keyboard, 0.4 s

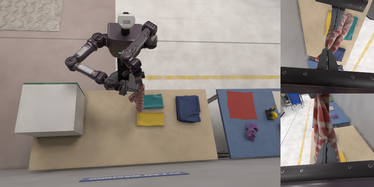R 90 1267 471, 92 38 -4, -4 0 -100, 2. L 123 1154 480, 27 93 -24, -4 26 96, 2. Base. Camera 2686, 10 94 33, 99 -10 0

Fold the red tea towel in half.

R> d1 x2 L> d1 w1 x2
